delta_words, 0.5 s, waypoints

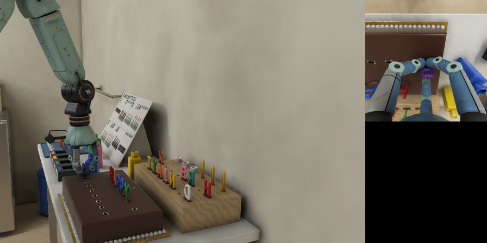R -307 347 1044, 2 100 0, 7 -1 100, 6, tips 0 -10 145, 9 3 144, -11 7 146. Base. Camera 433, 0 17 98, 100 -2 0

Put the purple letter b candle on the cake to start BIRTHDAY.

R down 1 open 20t500489501i509506502m492505501 B500500500
